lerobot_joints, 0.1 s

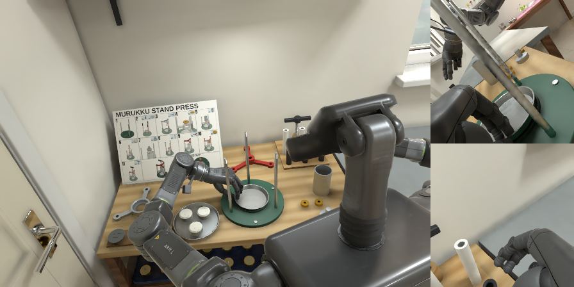R joints 66 64 -59 120 26 -94 139, 550 -368 115, 65 12 -75, 18 -98 -1, 36, tips 15 22 124, 24 72 125, 6 72 125, -10 40 66, -21 39 60. L joints 79 22 -75 57 131 -81 -88, 529 31 34, -16 -35 -92, 37 84 -39, 0, tips 13 -39 124, 22 -52 125, 5 -54 125, -10 -43 56, -22 -42 51. Torso joints 199. Base. Camera -173 287 794, 78 -23 -58, -36 -93 -11
{"right_j1.pos": 65.9, "right_j2.pos": 64.4, "right_j3.pos": -59.1, "right_j4.pos": 119.9, "right_j5.pos": 26.0, "right_j6.pos": -94.1, "right_j7.pos": 139.2, "right_grip.pos": 37, "right_thumb_x.pos": 14.9, "right_thumb_y.pos": 21.6, "right_thumb_z.pos": 124.3, "right_index_x.pos": 24.1, "right_index_y.pos": 72.1, "right_index_z.pos": 125.1, "right_middle_x.pos": 6.0, "right_middle_y.pos": 72.1, "right_middle_z.pos": 124.9, "right_ring_x.pos": -9.6, "right_ring_y.pos": 40.0, "right_ring_z.pos": 66.1, "right_little_x.pos": -21.1, "right_little_y.pos": 39.1, "right_little_z.pos": 59.7, "left_j1.pos": 79.4, "left_j2.pos": 22.2, "left_j3.pos": -74.9, "left_j4.pos": 56.6, "left_j5.pos": 131.2, "left_j6.pos": -80.9, "left_j7.pos": -88.3, "left_grip.pos": 0, "left_thumb_x.pos": 13.5, "left_thumb_y.pos": -39.4, "left_thumb_z.pos": 123.7, "left_index_x.pos": 21.8, "left_index_y.pos": -52.4, "left_index_z.pos": 125.0, "left_middle_x.pos": 5.0, "left_middle_y.pos": -53.8, "left_middle_z.pos": 124.5, "left_ring_x.pos": -10.5, "left_ring_y.pos": -43.4, "left_ring_z.pos": 55.7, "left_little_x.pos": -22.2, "left_little_y.pos": -42.2, "left_little_z.pos": 50.9, "t1.pos": 199.0, "forward.pos": 0.0, "left.pos": 0.0, "turn_left.pos": 0.0}

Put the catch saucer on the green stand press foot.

{"right_j1.pos": 66.0, "right_j2.pos": 64.4, "right_j3.pos": -59.1, "right_j4.pos": 119.8, "right_j5.pos": 26.0, "right_j6.pos": -94.1, "right_j7.pos": 139.1, "right_grip.pos": 37, "right_thumb_x.pos": 15.2, "right_thumb_y.pos": 21.8, "right_thumb_z.pos": 124.2, "right_index_x.pos": 24.1, "right_index_y.pos": 72.3, "right_index_z.pos": 125.2, "right_middle_x.pos": 6.0, "right_middle_y.pos": 72.2, "right_middle_z.pos": 124.9, "right_ring_x.pos": -9.6, "right_ring_y.pos": 39.8, "right_ring_z.pos": 66.7, "right_little_x.pos": -20.9, "right_little_y.pos": 39.1, "right_little_z.pos": 60.3, "left_j1.pos": 79.2, "left_j2.pos": 22.0, "left_j3.pos": -75.1, "left_j4.pos": 56.5, "left_j5.pos": 130.5, "left_j6.pos": -80.7, "left_j7.pos": -88.4, "left_grip.pos": 0, "left_thumb_x.pos": 15.1, "left_thumb_y.pos": -65.8, "left_thumb_z.pos": 111.1, "left_index_x.pos": 20.0, "left_index_y.pos": -39.6, "left_index_z.pos": 119.2, "left_middle_x.pos": 4.9, "left_middle_y.pos": -39.7, "left_middle_z.pos": 116.5, "left_ring_x.pos": -10.7, "left_ring_y.pos": -43.7, "left_ring_z.pos": 55.4, "left_little_x.pos": -21.5, "left_little_y.pos": -41.3, "left_little_z.pos": 50.7, "t1.pos": 199.0, "forward.pos": 0.0, "left.pos": -0.1, "turn_left.pos": 0.0}
